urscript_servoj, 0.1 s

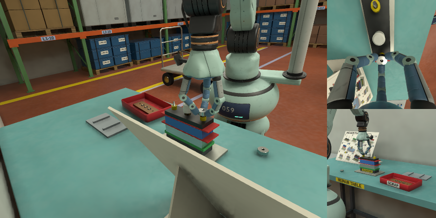R joints -4 18 98 -1 54 -126, 474 33 139, 0 0 -100, -65 76 0, 20, tips 0 -17 145, 16 8 145, -16 9 145. Torso joints 227. Base. Camera 898 211 357, -74 -52 -42, -55 83 -7
servoj([-0.0714, 0.3150, 1.7155, -0.0195, 0.9386, -2.1955])
rq_move(219)
set_thumb([0.000, -0.017, 0.145])
set_index([0.016, 0.008, 0.145])
set_middle([-0.016, 0.009, 0.145])
set_torso([0.227])
set_base([0.000, 0.000, 0.0000])

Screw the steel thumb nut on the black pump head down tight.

servoj([-0.0750, 0.3157, 1.7114, -0.0265, 0.9453, -1.6760])
rq_move(224)
set_thumb([0.000, 0.008, 0.129])
set_index([-0.019, -0.011, 0.117])
set_middle([0.017, -0.010, 0.118])
